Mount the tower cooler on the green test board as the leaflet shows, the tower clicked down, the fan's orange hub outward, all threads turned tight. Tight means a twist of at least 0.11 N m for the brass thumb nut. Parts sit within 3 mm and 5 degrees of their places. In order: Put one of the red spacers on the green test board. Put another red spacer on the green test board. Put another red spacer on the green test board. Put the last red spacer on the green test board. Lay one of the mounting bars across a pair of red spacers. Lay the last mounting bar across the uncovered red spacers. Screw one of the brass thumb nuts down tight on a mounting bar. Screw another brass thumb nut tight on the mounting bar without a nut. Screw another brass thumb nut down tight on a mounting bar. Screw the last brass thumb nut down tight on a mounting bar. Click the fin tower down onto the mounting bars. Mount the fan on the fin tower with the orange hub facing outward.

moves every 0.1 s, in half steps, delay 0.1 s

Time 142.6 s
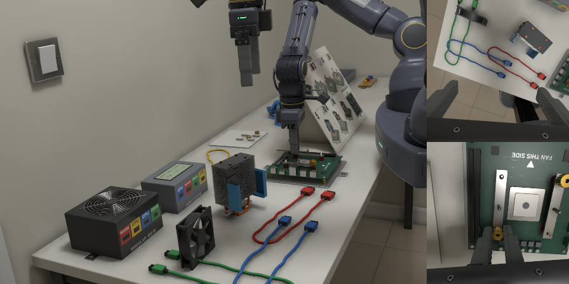C517 R548611567500600500466500406014e574498617 L515539473500600500520500598110e591464458

R502500501500596500504e500486485
R502500501500620500500
R502500501500622500500
R502500499500626500500
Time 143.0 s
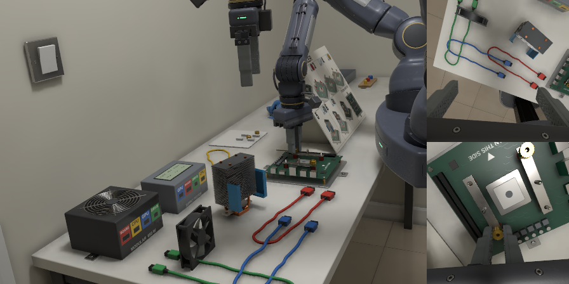C517 R548611567500600500415500447014e575496614 L515539473500600500520500598110e591464458

R502500499500626500500
R502500499500624500500
R502500499500626500500e501482466
R500500500500626500500
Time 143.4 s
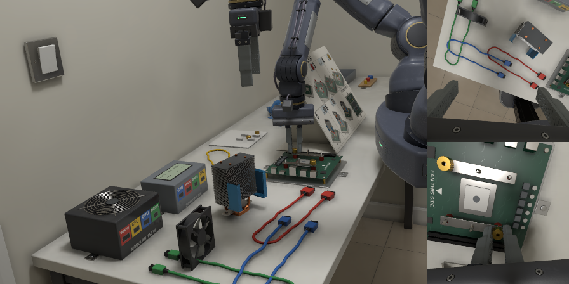C517 R548611567500600500406500533014e575490607 L515539473500600500520500598110e591464458

R500500500500624500500
R500500500500626500500
R500500500500626500500
R500498500500626500500
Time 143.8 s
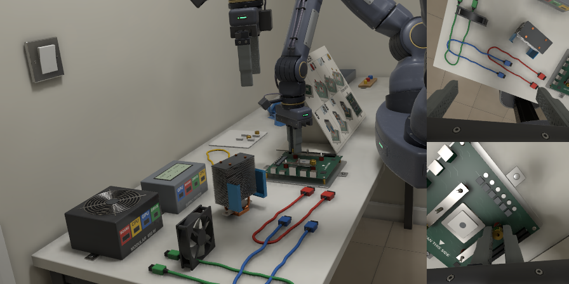C517 R548611567500600500467500594014e575486599 L515539473500600500520500598110e591465458

R501498502500624500500
R501498502501622502500
R501498502501624502500e503488456
R501498502500624500500
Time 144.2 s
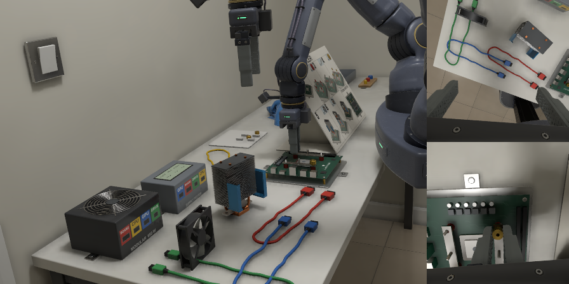C517 R548611567500600500553500585014e576483589 L515539473500600500520500598110e591465458

R501498502500626500500
R501498502500626500500
R501498502500624500500
R501498502500624500500
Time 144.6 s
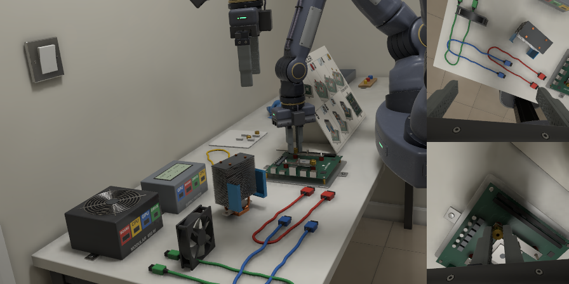C517 R548611567500600499599500511014e577481579 L515539473500600500520500598110e591464458

R501498502502624499500
R501498502502624499500
R502498501500614500510e506502459
R502498501501576502509
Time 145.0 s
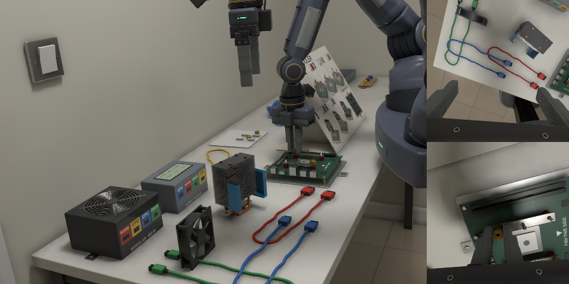C517 R548611567500600500572500430014e578480569 L515539473500600500520500598110e591464458

hold
hold
R502500501500492500500
R502500501500450500500
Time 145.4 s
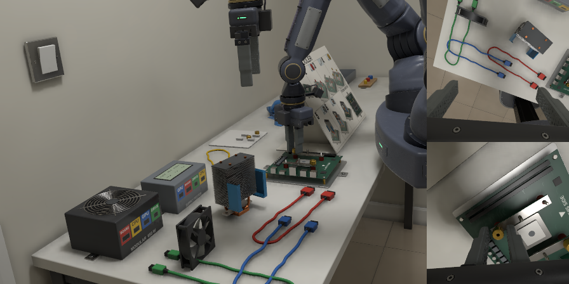C517 R548611567499600500554500416023e579480566 L515539473500600500520500598110e591464458

R502500501500404500500
R502498501500378500500
R502498499500376500500e491502552
R502498499500376500500
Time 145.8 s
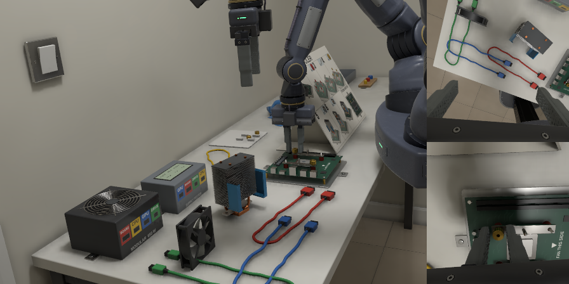C517 R548611567500600500595500468023e578480571 L515539473500600500520500598110e591465458

R501500502500378500500
R502500501500378500500
R502498501500376500500
R502498499500376500500
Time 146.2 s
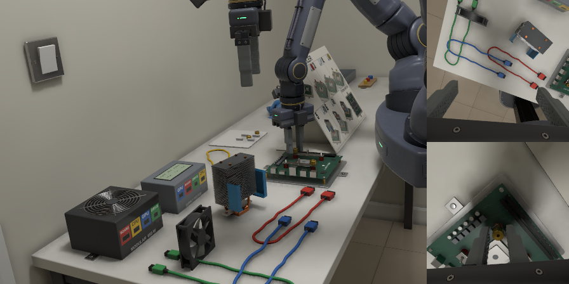C517 R548611567500600500585500553023e577481582 L515539473500600500520500598110e591464458

R502500499500374500500e494516553
R502500501500376500500
R502498501500374500500
R502498501500378500500
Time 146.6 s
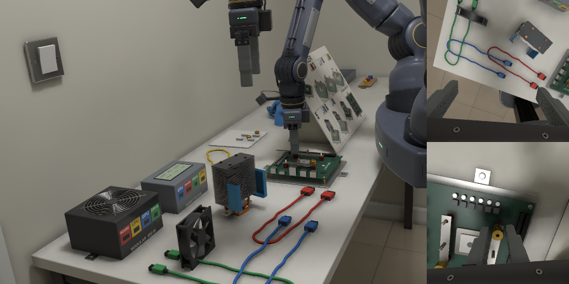C517 R548611567500600500510500600023e576484592 L515539473500600500520500598110e591464458

R502500499500378500500
R502500499500376500500
R502500499501376502500
R502498501501376502500
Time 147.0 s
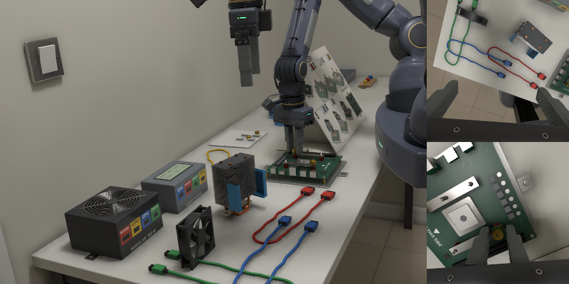C517 R548611567500600500429500570023e575487601 L515539473500600500520500598110e591464458

R502498501500376500500e497528544
R502500501500374500500
R500500500500376500500
R502500499500374500500
